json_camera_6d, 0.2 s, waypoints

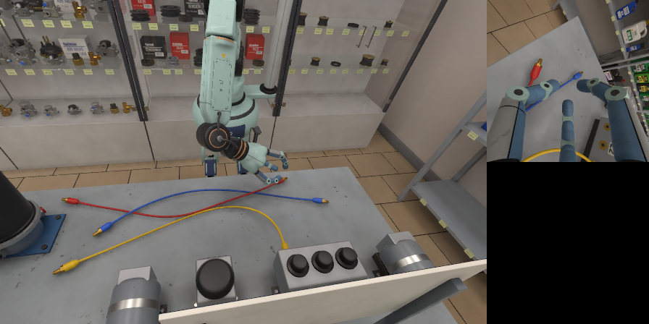R 112 27 749, 76 38 52, 44 30 -85, 30, tips 0 -23 147, 20 12 147, -20 11 146. Base. Camera 1480, 7 -73 -68
{"arm": {"position": [0.112, 0.027, 0.749], "rotation": [0.475, -0.878, -0.063, 0.436, 0.297, -0.849], "gripper": 0.030, "thumb": [0.000, -0.023, 0.147], "index": [0.020, 0.012, 0.147], "middle": [-0.020, 0.011, 0.146]}, "base": [0.000, 0.000, 0.000]}

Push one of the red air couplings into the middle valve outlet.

{"arm": {"position": [0.112, 0.026, 0.771], "rotation": [0.389, -0.921, -0.025, 0.562, 0.258, -0.786], "gripper": 0.031, "thumb": [0.000, -0.023, 0.147], "index": [0.020, 0.012, 0.147], "middle": [-0.020, 0.012, 0.147]}, "base": [0.000, 0.000, 0.000]}
